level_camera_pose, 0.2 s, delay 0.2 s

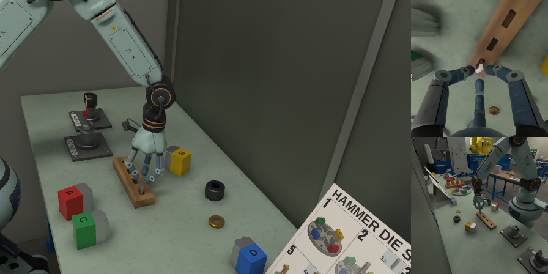R -101 642 899, -12 99 -6, 88 14 45, 23, tips 0 -19 147, 17 10 146, -16 10 146. Base. Camera 728, 6 49 87, 99 -11 0
R475660475488599494588514545023t500500500i500500500m500500500 B500500500

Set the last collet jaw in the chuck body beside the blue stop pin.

R475661475488599494589513545023m501500500
